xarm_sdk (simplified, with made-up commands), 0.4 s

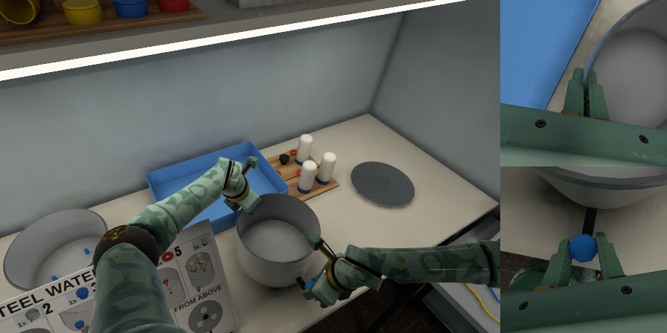R 371 47 76, 20 28 -94, 82 -58 0, 30. L 581 210 112, 31 -28 -91, -68 -74 0, 3. Base. Camera 49 204 784, 72 2 -69, 6 -100 3
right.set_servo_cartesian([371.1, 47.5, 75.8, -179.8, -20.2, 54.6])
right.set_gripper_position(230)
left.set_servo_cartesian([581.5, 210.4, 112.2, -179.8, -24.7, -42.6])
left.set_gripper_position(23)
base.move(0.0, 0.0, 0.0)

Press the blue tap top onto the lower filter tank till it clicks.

right.set_servo_cartesian([372.5, 47.8, 76.6, -179.9, -20.2, 54.6])
right.set_gripper_position(339)
left.set_servo_cartesian([582.0, 209.6, 111.7, -179.4, -24.9, -42.7])
left.set_gripper_position(216)
base.move(-0.1, 0.0, 0.0)
